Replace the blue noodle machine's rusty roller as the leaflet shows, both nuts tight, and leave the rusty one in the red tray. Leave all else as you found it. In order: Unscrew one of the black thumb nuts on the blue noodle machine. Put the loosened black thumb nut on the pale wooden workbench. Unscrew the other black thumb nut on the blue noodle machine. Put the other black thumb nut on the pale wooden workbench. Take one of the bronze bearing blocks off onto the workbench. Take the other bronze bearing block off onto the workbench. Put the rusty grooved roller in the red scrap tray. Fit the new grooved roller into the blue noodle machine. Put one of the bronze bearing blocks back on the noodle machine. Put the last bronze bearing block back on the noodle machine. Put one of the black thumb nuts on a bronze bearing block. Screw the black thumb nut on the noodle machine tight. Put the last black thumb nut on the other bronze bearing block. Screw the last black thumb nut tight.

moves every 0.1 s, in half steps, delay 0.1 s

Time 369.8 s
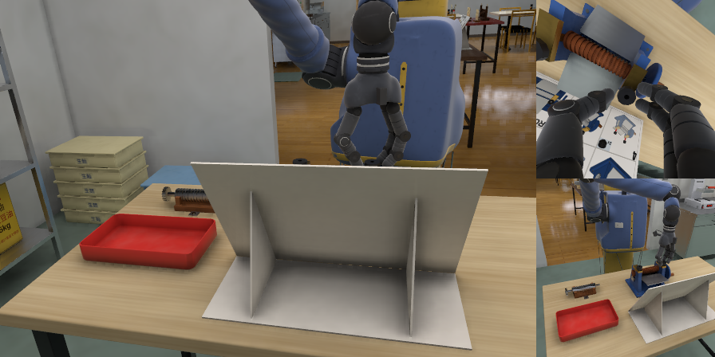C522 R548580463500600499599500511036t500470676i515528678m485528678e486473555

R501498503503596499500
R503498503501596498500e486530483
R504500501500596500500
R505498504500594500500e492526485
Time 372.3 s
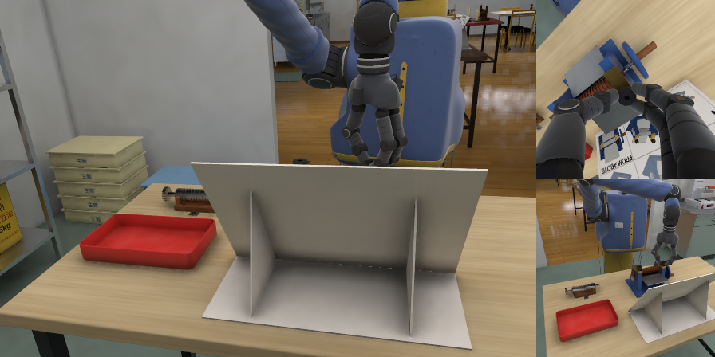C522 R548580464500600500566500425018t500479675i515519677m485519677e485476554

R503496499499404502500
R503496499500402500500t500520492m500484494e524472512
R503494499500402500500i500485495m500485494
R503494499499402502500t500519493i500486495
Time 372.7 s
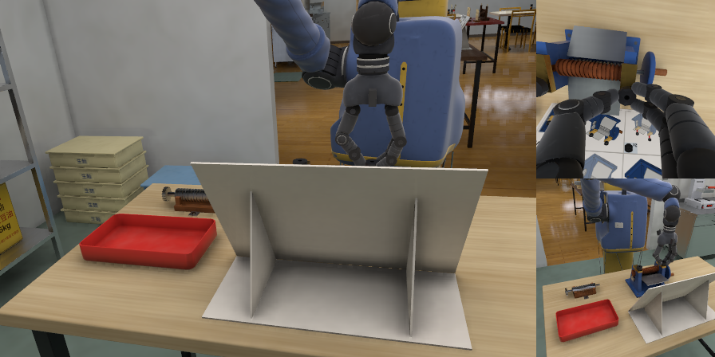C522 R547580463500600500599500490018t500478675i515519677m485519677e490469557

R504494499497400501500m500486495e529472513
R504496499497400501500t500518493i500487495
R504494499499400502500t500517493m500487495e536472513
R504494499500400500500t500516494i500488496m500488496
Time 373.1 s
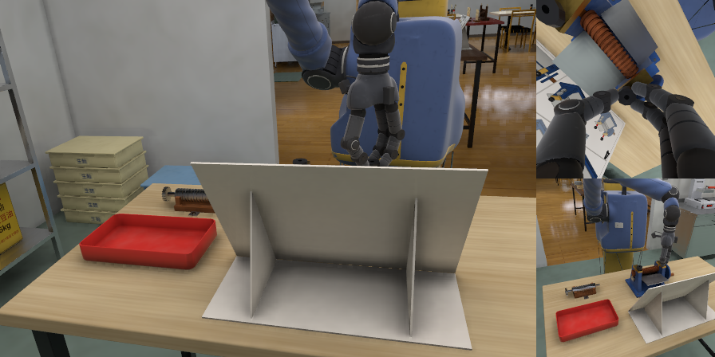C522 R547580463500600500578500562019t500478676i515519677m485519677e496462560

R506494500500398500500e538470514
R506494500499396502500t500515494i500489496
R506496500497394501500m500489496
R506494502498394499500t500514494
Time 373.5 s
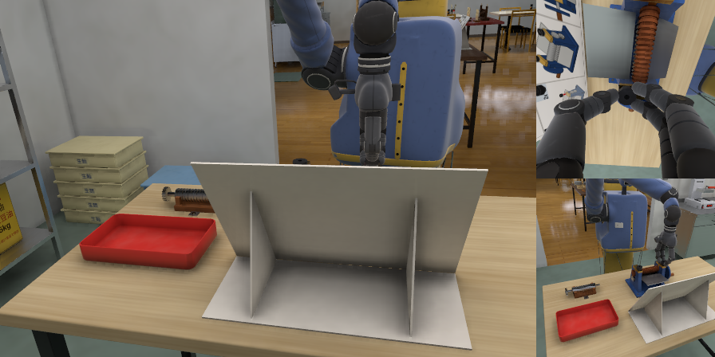C522 R548580463500600500511500599019t500478676i515519678m485519678e505455564

R506494502500396500500i500489496e546474514
R506494502499396502500
R506494502499394502500t500514495
R505494504498392499500
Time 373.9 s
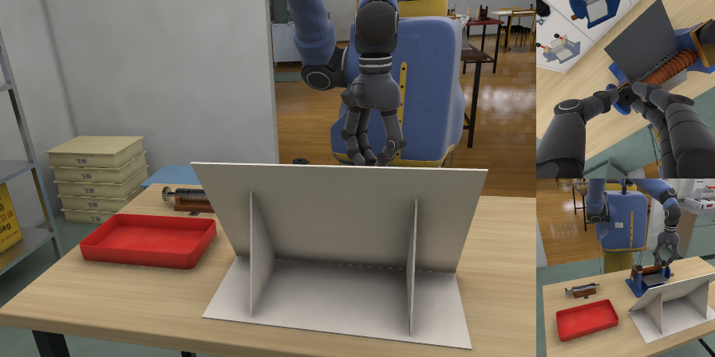C522 R548580463500600500435499576019t500478676i515520678m485519678e516449567

R505494504498390499500
R503494503500388500500e555484511
R503494503499392502500
R503494503500398500500e529494503
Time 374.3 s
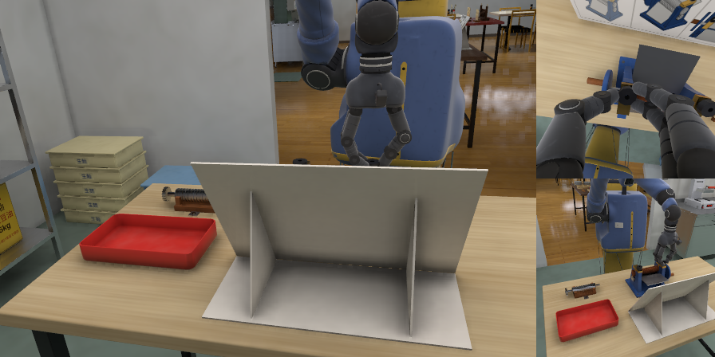C522 R548580463500600500400500502019t500478676i515520678m485520678e527444571

R501494503500406500500e501500496
R502494501500436500500t500512495i500490496m500489496
R502494501500474500500t500511495
Ri500491497m500490497
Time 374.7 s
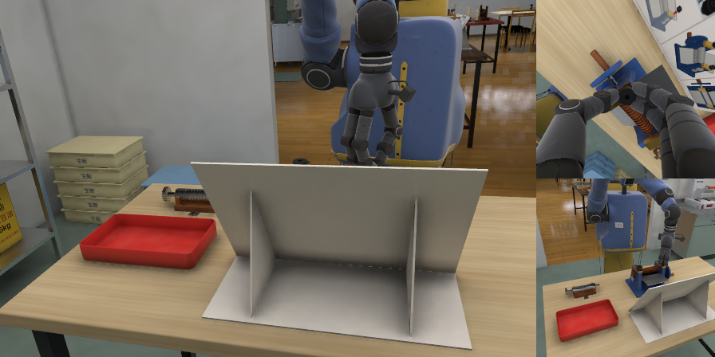C522 R548580464500600500420500440019t500478676i515520678m485520678e532442572

Ri500490497
Rt500512496i500491497e489506495
R504494501500502500500t500505499i500496499m500496499
R504496501500506500500t500499500i500501500m500501500e481508492
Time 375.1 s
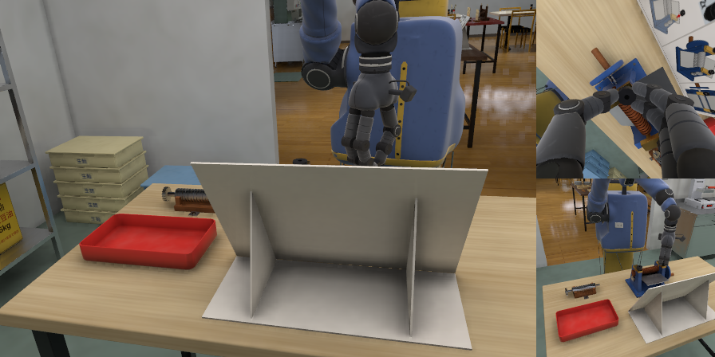C522 R548580464500600500421500438019t500478676i515520678m485520678e531443572

R504496501500518500500t500498500i500502500m500502500e460514488
R504496501500536500500t500497500i500503500m500503500e438522483
R502498501500562500500t500496499i500504499m500503499
R502498501500588500500t500495500i500506499m500506499
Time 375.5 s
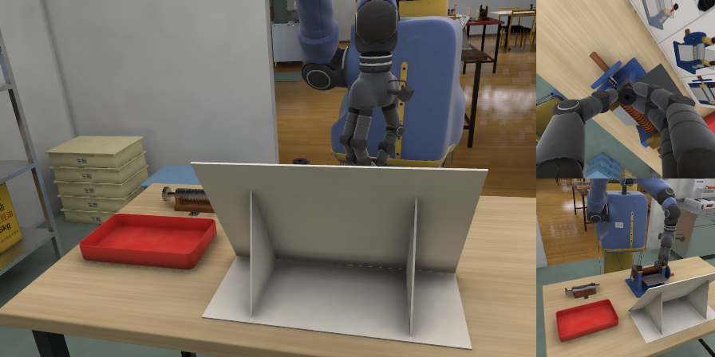C522 R549580464500600500413500451025t500475676i515522678m485523679e523445570

R503498499500602500500i500506500m500505500
R503498499500604500500i500504500
R503498499500606500500
R503498499500606500500
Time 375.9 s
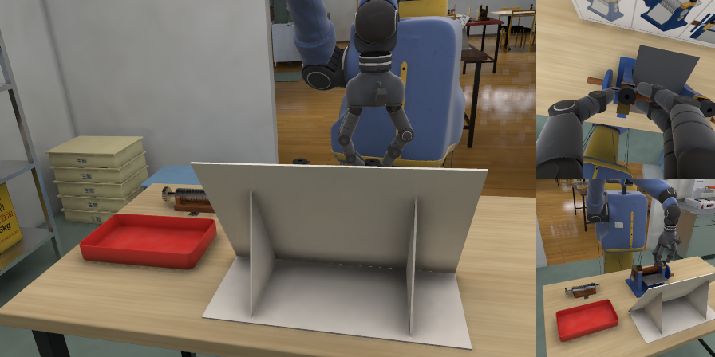C522 R548580463500600500402500522035t500471676i515528678m485528678e511450567

R500500500500604500500
R502498501500604500500
R503498499500606500500
R502498501503604499500e472534477
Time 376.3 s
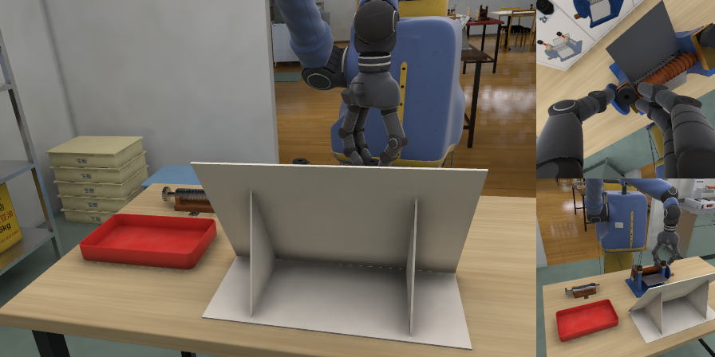C522 R548580463500600499449501586036t500471676i515529678m485528678e501458563

R500500500503602499500
R502498501500600500500
R501500503500600500500e475534480
R501498503500596500500
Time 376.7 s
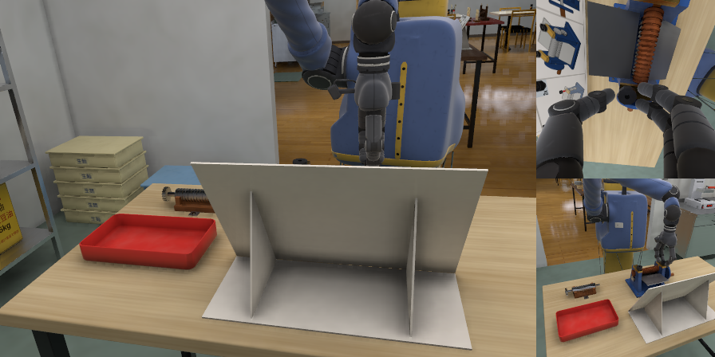C522 R548580463501600500526500596036t500471676i515529678m485528678e493465559

R501498503502590501500e490518486
R501498503502586501500
R504498501500586500500e486524485
R501500503500590500500
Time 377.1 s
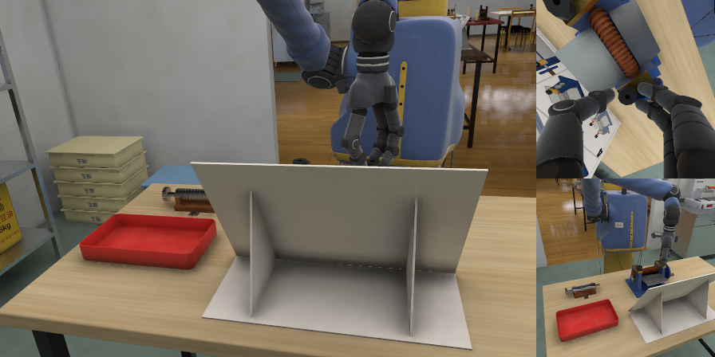C522 R547580463500600500578500563036t500471676i515529678m485528678e489469556

R501498503500594500500
R503498503500596500500e482532484
R503498503500596500500
R505498504501596498500e486530485
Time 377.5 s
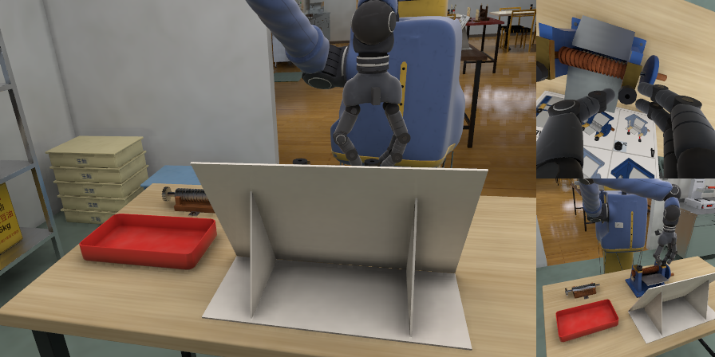C522 R547580463500600499600500497036t500471676i515529678m485528678e485476554

R503498503501596498500
R503498503502594501500
R504498501500588500500e492524485
R506500500500584500500e495516490
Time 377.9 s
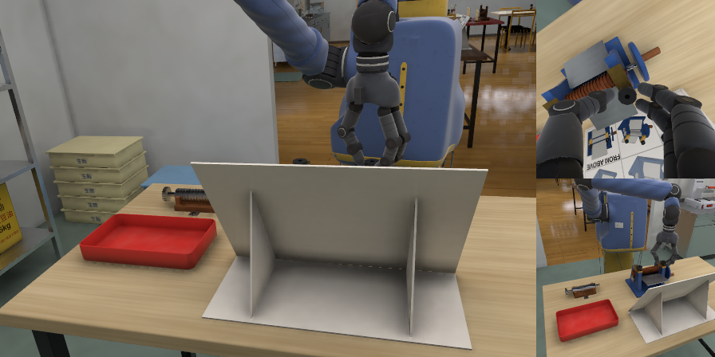C522 R547580464500600500565500424036t500471676i515529678m485528678e481482551

R503498503500564500500e501504496
R504498501500528500500
R504496501500506500500
hold
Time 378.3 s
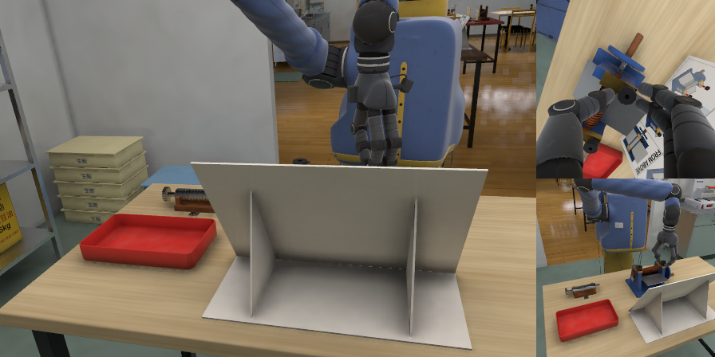C522 R548580464500600500525500403036t500471676i515529678m485528678e481483550

hold
Rt500504501i500493501m500495500
Ri500491501
Rt500505500i500495500m500495500
Rt500506500i500495500m500495500
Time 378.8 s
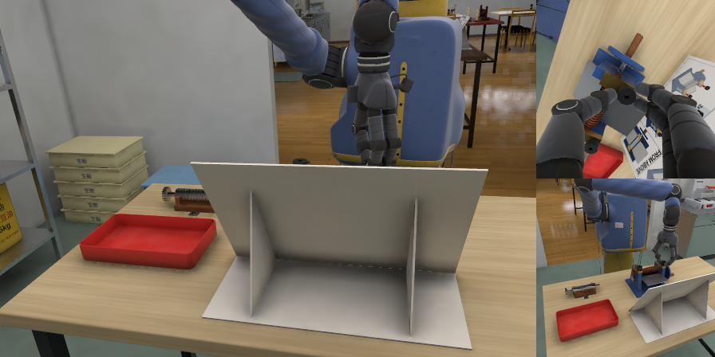C522 R548580464500600500525500403027t500474677i515523679m485524678e481483550

Rt500505499i500496499m500497499
Rt500513495i500489496m500491497
R502498501t500521491i500483494m500484494
Rt500519492i500485494m500485495
R502496501500488500500i500485495e509484505
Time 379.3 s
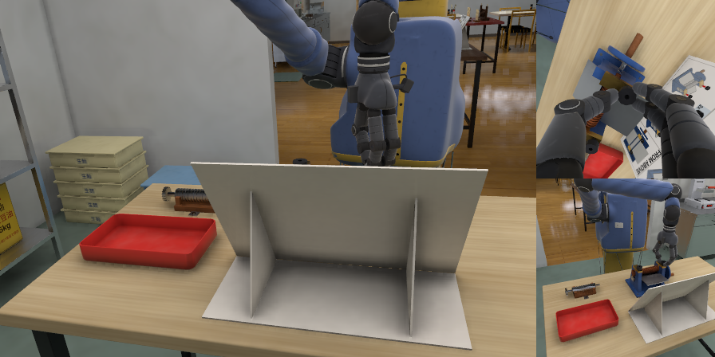C522 R548580464500600500525500403021t500477676i515520678m485522678e481483550

R502496501500466500500i500486495m500487496e519468514
R502496501499440502500t500517493i500487495m500488496
R502496501499418502500t500516494i500487496
R500496500500408500500i500488496m500489496
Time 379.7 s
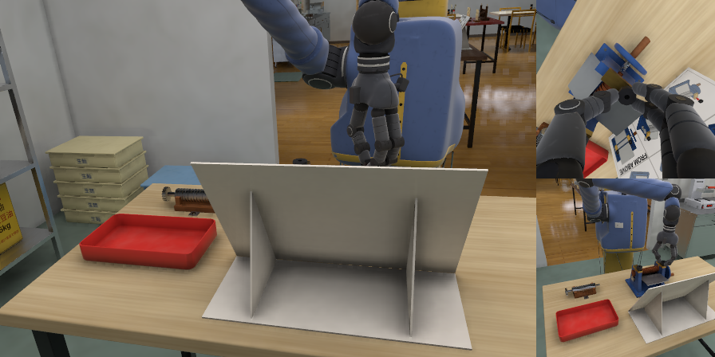C522 R548580464500600500549500413020t500478676i515520678m485521678e484478553

R500496500500404500500
R503496499500404500500t500515495e520474510
R503496499499404502500t500514495i500488496
R503496499499404502500m500490497
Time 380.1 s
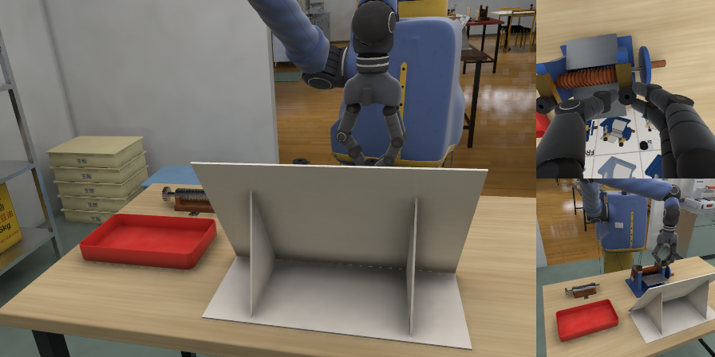C522 R547580463501600500594500467020t500478676i515520678m485521678e487473555

R503496499499402502500t500514495i500489496e524472512
R503496499500400500500t500513495m500491497
R503496499500400500500i500490496e527472513
R504496499497400501500
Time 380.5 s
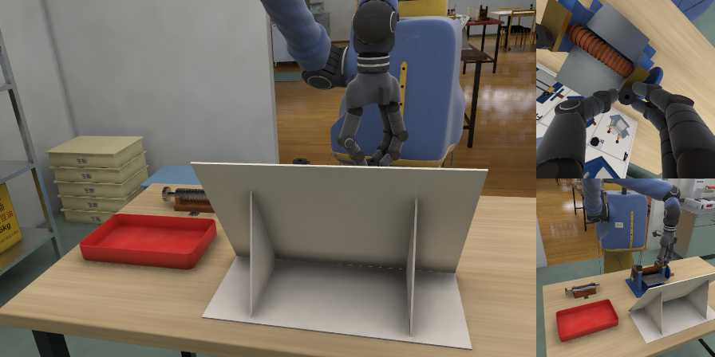C522 R547580463500600500595500532020t500478676i515520678m485521678e492466558

R504496499497400501500
R504494501499400502500i500489496e536472513
R504494501499396502500t500514495m500490497
R504496501499394502500e540470514
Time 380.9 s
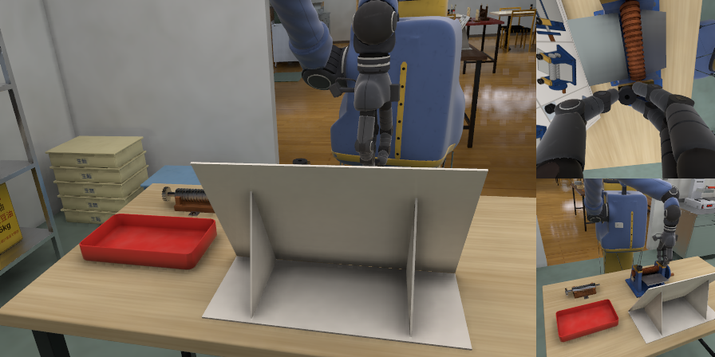C522 R548580463500600500536500593020t500478676i515520678m485521678e500459562

R504494501500396500500
R504494501500396500500e541474515
R504494501498394499500
R504494501497394501500
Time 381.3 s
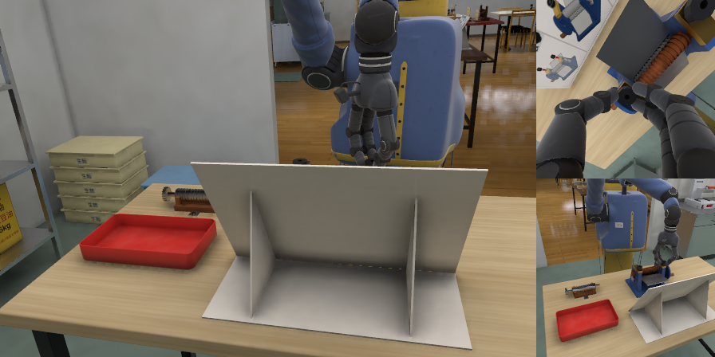C522 R548580463500600501457499590020t500478676i515520678m485521678e509452565

R503494503499396502500e548476513
R503494503500396500500
R504494501500392500500t500513495i500490497m500491497
R501494503498390499500t500512495e553482512
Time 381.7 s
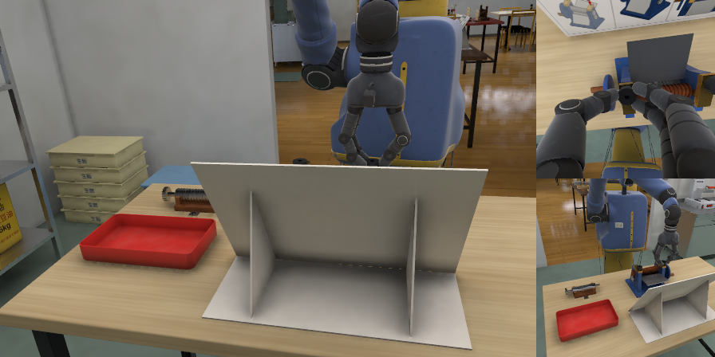C522 R548580463500600501409499541020t500478676i515520678m485521678e519447569

R501494503498396499500
R502494501499404502500e536492505
R502494501499422502500
R502494501500458500500e501502498
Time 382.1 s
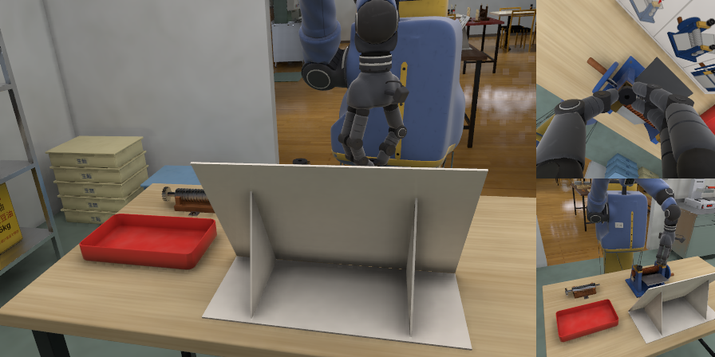C522 R548580464500600500411500454020t500478676i515520678m485521678e530443572

hold
hold
R502494501500504500500t500511496i500492497m500493497
R503494499500510500500t500505499i500497499m500497499e478508491
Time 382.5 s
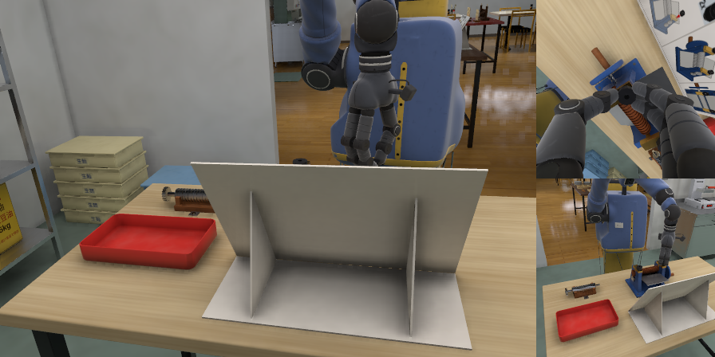C522 R548580464500600500422500438021t500477676i515520678m485521678e531443572

R503496499500524500500t500499500i500501500m500501500e450516485
R503496499498544499500t500498500i500502500m500502500e435524480
R503496499500572500500t500497500i500503500m500503500
R504498501500594500500t500496500i500505500m500504500
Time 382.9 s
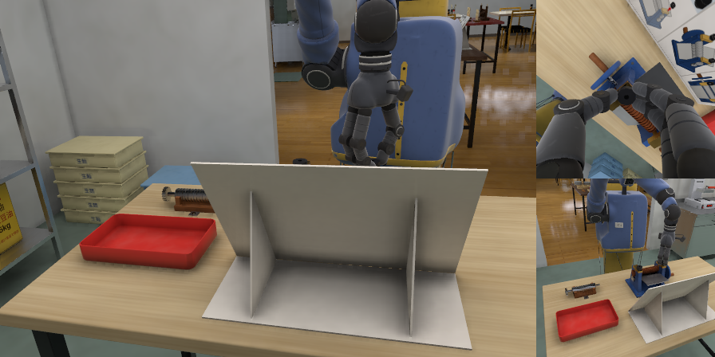C522 R548580463500600500411500454024t500475677i515520678m485523678e521445570

R504498499500604500500t500494500i500507500m500505500
R504498499500606500500t500496500
R502498501501604498500
R502498501500604500500
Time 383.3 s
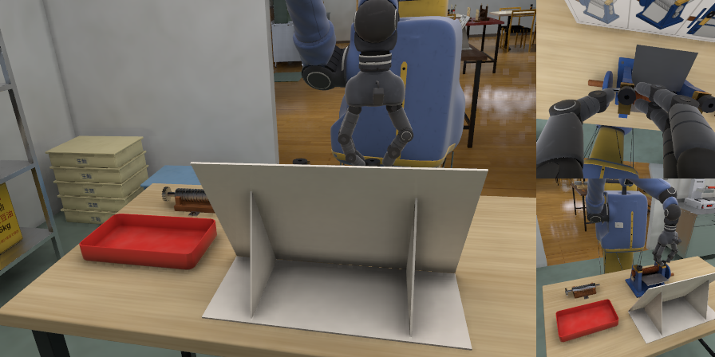C522 R548579463500600500404500528035t500470677i515527678m485527678e510451567

R500498500502606501500t500501500
R502500501502606501500e466536475
R500500500500604500500
R502498501500602500500e469534480
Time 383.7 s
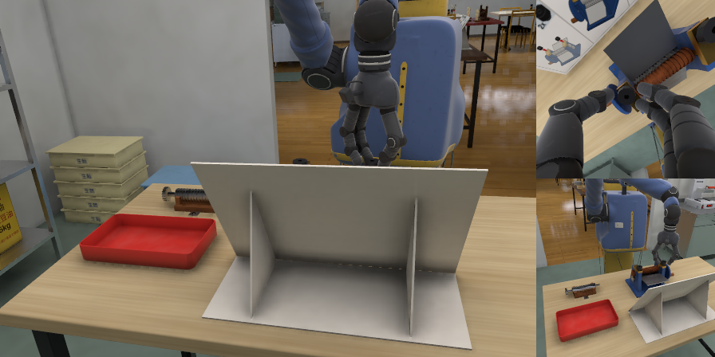C522 R548579463500600500455500589036t500470677i515528678m485528678e500458562

R502498501500602500500
R501498503500602500500
R501500503500600500500e475532480
R502498501503596499500e488522486
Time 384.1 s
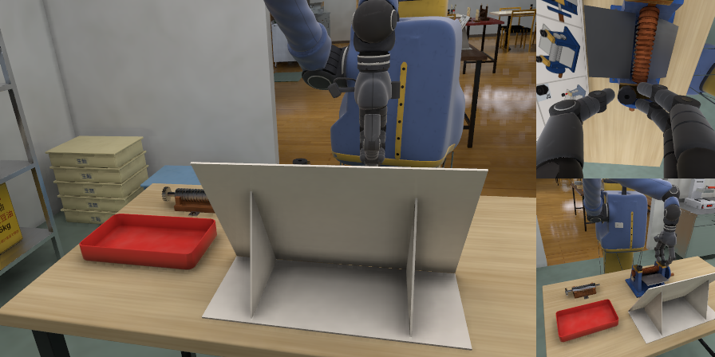C522 R548579463500600499531501595036t500470677i515528678m485528678e492465559

R502498501503588499500e493516487
R501498503500584500500
R503498503500586500500
R501500503500592500500e483532482
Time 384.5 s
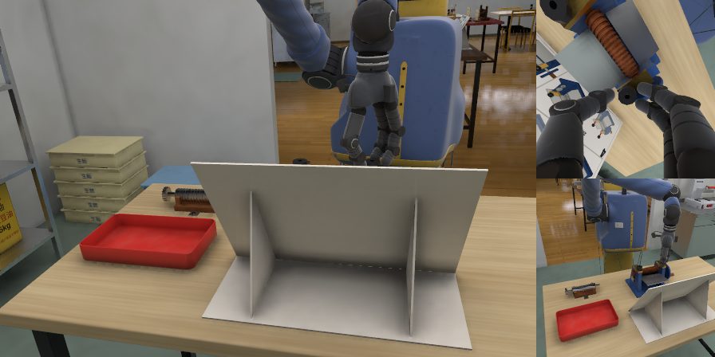C522 R547579463500600500585500552036t500470677i515528678m485528678e489469557

R501498503500596500500
R505498504502596501500
R503498503502596501500e488528484
R503500503500596500500
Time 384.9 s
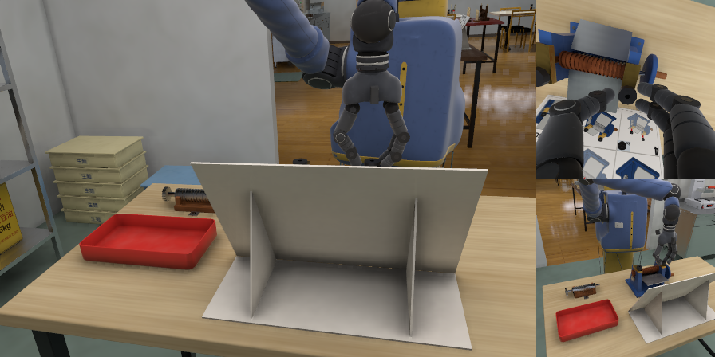C522 R547579463500600500598500482036t500470677i515528678m485528678e484476553

R503498503500596500500e485528487
R503498503500592500500
R506496502500586500500
R504498501500580500500e496514492
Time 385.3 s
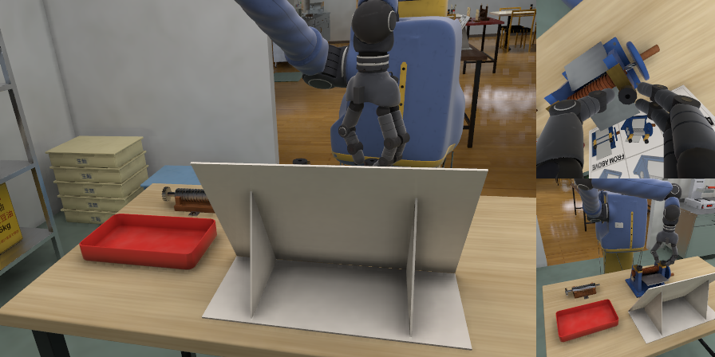C522 R547579464500600500561500421036t500470677i515528678m485528678e481482551

R504500501500554500500e503498499
R504496501500520500500
hold
R502500501500500500500
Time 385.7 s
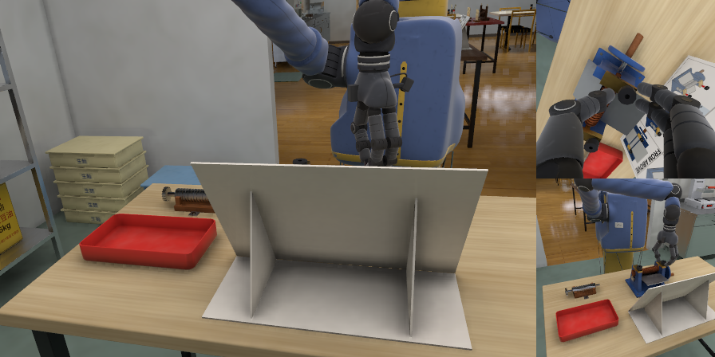C522 R548579464500600500525500403036t500470677i515528678m485528678e481482551

hold
Rt500503500i500497500m500498500
Rt500506500i500495500m500495500
Rt500506500i500495500
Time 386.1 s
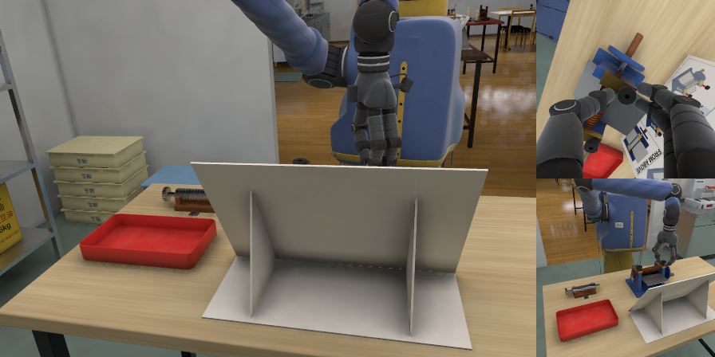C522 R548580464500600500525500403035t500471677i515528678m485528678e481482551

Rt500506500i500495500m500495500
Ri500495500m500495500
Rt500508497i500494498m500495498
R502498501500498500500t500517493i500487495m500489496
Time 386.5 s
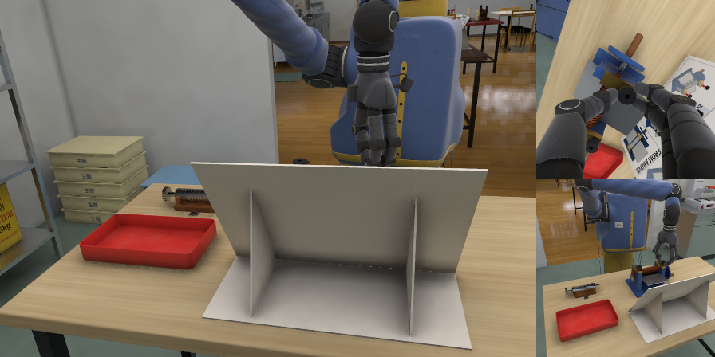C522 R548579464500600500525500403024t500477677i515523678m485523678e481482551

R502498501500482500500t500520491i500485494m500488495e514478510
R502496501500458500500t500516493i500487495m500490496
R502494501499432502500t500517493i500487495m500490497
R503494499500414500500
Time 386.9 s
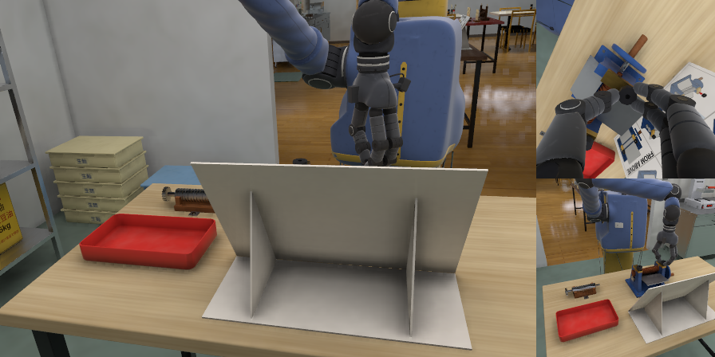C522 R548580464500600500540500408019t500479676i515521678m485520677e483479552

R503494499500406500500i500486496e516476509
R503494499500404500500
R503494499499404502500
R503494499499402502500e523472513
